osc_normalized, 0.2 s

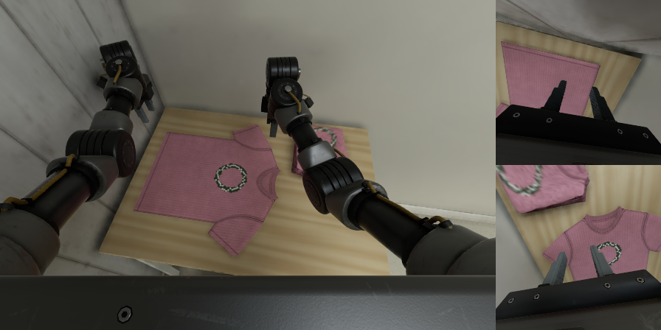R 631 -86 201, 0 0 -100, -99 14 0, 45. L 694 342 201, 0 0 -100, 99 -15 0, 45. Base. Head 0 58. Camera 119 0 787, 53 0 -85, 0 -100 0

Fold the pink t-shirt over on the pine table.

[0.002, -0.002, -0.126, 0.000, 0.000, 0.000, 0.18, 0.001, -0.001, -0.125, 0.000, 0.000, 0.000, 0.18, 0.000, 0.000, 0.000, 0.000, 0.000]
